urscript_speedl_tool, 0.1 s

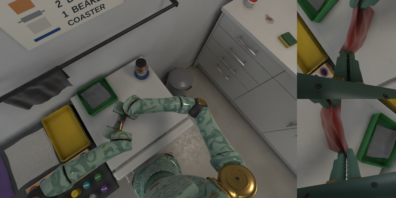R -137 790 175, -41 91 7, -86 -41 29, 5. L -165 789 85, -33 90 29, 87 41 -29, 3. Base. Camera 1795, 0 95 31, 100 0 0

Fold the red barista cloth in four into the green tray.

speedl(in_tool([-0.014, 0.019, 0.006, -0.20, -0.23, 0.29]), a=5) # right
rq_move(239) # right
speedl(in_tool([-0.002, -0.055, 0.023, 0.11, 0.15, 0.39]), a=5) # left
rq_move(255) # left
set_base([0.000, 0.000, 0.00])
